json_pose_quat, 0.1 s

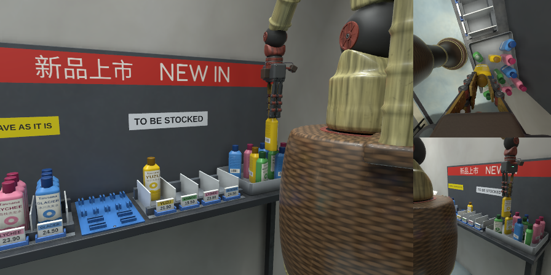R 390 -345 298, 0 -1 -100, 79 -61 0, 25. Base. Camera -35 662 368, 58 -80 -16, -81 -59 0
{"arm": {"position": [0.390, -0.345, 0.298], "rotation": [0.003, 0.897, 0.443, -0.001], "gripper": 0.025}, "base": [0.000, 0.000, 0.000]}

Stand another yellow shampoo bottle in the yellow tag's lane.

{"arm": {"position": [0.413, -0.305, 0.329], "rotation": [-0.002, 0.924, 0.383, -0.002], "gripper": 0.019}}
